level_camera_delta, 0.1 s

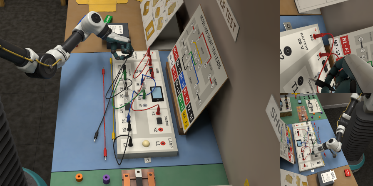R -28 1046 1291, 25 83 -49, 93 -7 35, 0, tips 19 36 106, 19 56 108, 7 45 63, -10 43 56, -22 42 51. Base. Camera 1131, 2 69 72, 100 -3 0

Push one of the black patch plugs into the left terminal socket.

R505510497495498499500t501508496i502492495m500501499r500501499l500500500 B500500500
